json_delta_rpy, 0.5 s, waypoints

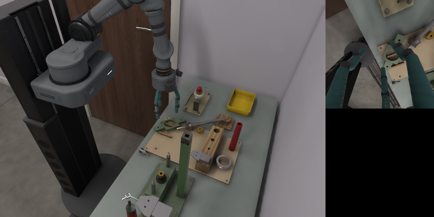R 376 172 50, 5 -6 -100, 96 27 4, 91. Base. Camera 654 -574 805, -26 68 -68, 93 36 0

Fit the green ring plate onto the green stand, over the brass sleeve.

{"arm": {"position": {"x": 10.3, "y": -4.6, "z": 0.0}, "rotation": {"roll": -1.3, "pitch": 0.2, "yaw": 8.4}}, "base": {"forward": 0.0, "left": -0.5, "turn_left": 0.0}}
